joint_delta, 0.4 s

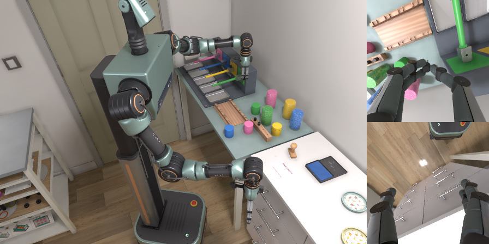R joints 17 1 86 1 -103 -90, 508 -245 931, 0 0 -100, 0 100 0, 126, tips 0 -75 146, 12 74 147, -12 74 147. L joints 9 58 81 59 -96 -88, 434 574 1034, -2 -3 -100, -17 99 -3, 7, tips 0 12 145, 12 -11 147, -12 -12 146. Torso joints 873. Base. Camera 474 -889 1976, -23 71 -66, 97 21 -10

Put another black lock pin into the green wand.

R501500499500501500500t500500500i500500500m500500500 L478578372574566437493t500494497i500505498m500505498 B500500500
